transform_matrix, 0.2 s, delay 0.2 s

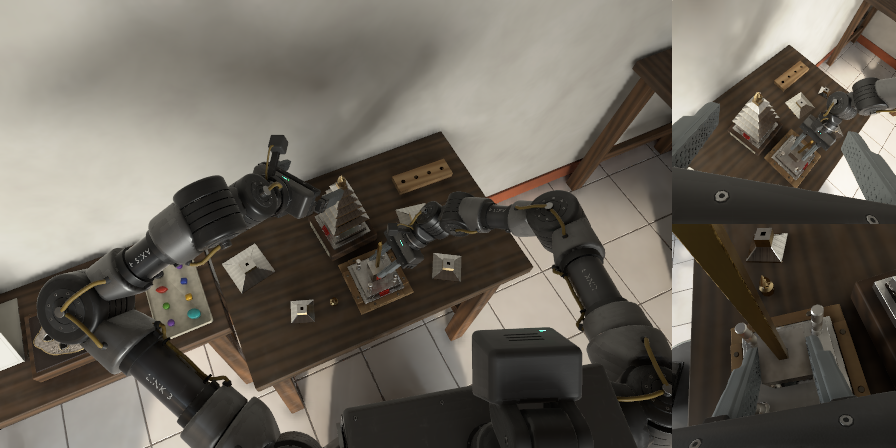R 547 10 871, -16 69 -70, 97 23 0, 40. L 554 164 1317, 55 -52 -65, -69 -73 0, 110. Base. Camera 39 190 2095, 47 -6 -88, -17 -99 -2
right matrix: -0.167 0.972 -0.164 0.547 0.681 0.234 0.694 0.010 0.713 0.004 -0.701 0.871; gripper: 0.040
left matrix: 0.475 -0.686 0.551 0.554 -0.450 -0.728 -0.518 0.164 0.756 -0.002 -0.654 1.317; gripper: 0.110
base: 0.000 0.000 0.000

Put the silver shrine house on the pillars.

right matrix: -0.173 0.971 -0.163 0.547 0.685 0.238 0.688 0.010 0.707 0.007 -0.707 0.862; gripper: 0.038
left matrix: 0.475 -0.686 0.551 0.554 -0.450 -0.728 -0.518 0.164 0.756 -0.001 -0.654 1.317
